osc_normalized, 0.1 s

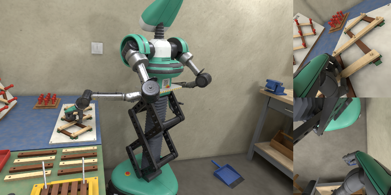R -55 -261 -18, -94 -18 -28, 29 -4 -95, 96, tips 15 -12 123, 21 106 124, 4 106 125, -13 107 122, -28 104 102. L 131 525 19, 2 1 -100, -97 -26 -2, 7, tips 18 -31 107, 18 -61 108, 7 -43 68, -10 -41 61, -21 -40 55. Base. Camera -808 951 557, 64 -69 -34, -71 -70 9

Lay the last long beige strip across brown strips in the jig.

[0.000, 0.000, 0.000, 0.000, 0.000, 0.000, -1.00, 0.000, 0.000, 0.000, 0.000, 0.000, 0.000, 0.000, 0.000, 0.000, 0.000, 0.000, 0.000, 0.000, 0.000, 0.000, 0.000, 0.000, -0.014, 0.000, 0.000, 0.000, 1.00, 0.000, 0.000, 0.000, 0.000, 0.000, 0.000, 0.000, 0.000, 0.000, 0.000, 0.000, 0.000, 0.000, 0.000, 0.000, 0.000, 0.000, 0.000]
